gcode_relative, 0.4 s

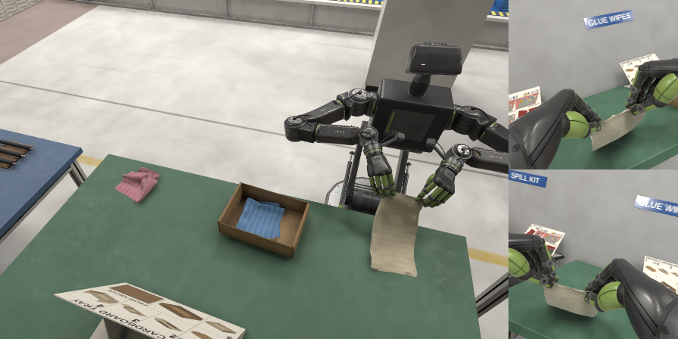R 496 -56 147, 52 47 -71, 81 -1 59, 0, tips 15 35 125, 22 48 125, 4 48 126, -12 47 122, -28 49 109. L 493 39 142, 51 -48 -71, -81 1 -59, 0, tips 14 -39 126, 21 -50 125, 4 -51 126, -13 -47 122, -28 -49 110. Base. Camera 1294 -276 1014, -64 -22 -73, -31 95 -2

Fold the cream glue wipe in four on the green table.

T1 G91 G1 X0.4 Y0.2 Z7.0 A-0.3 B3.1 C0.0 S0.0
T1 M100 (index) 0.1 1.3 0.2
T1 M100 (middle) 0.1 0.2 -0.9
T2 G91 G1 X0.6 Y-0.4 Z6.8 A0.3 B3.0 C0.0 S0.0
